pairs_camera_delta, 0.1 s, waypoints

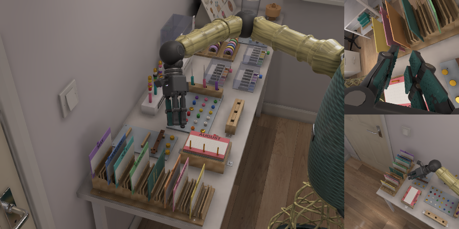R 15 19 1377, 7 100 -7, -48 9 87, 22. Base. Camera 1091, 1 -77 -64

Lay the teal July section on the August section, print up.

position x=-30 y=+12 z=-16 rotation rx=+6.4 ry=-6.8 rz=-1.0 | base forward=+1 left=+0 turn_left=+0.0
